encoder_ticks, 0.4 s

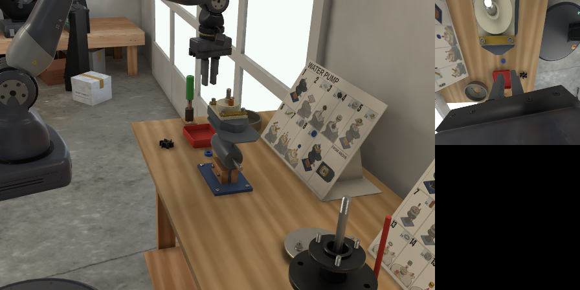R joints 7 38 68 0 75 81, 571 -57 258, -1 0 -100, -100 -5 1, 16. Torso joints 501. Base. Camera -101 -1210 700, 47 77 -43, 86 -51 4
2122,2480,2819,2051,2899,2965,16,501,0,0,2048

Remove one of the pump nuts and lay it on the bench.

2208,2469,2852,2046,2877,3039,16,501,0,0,2048
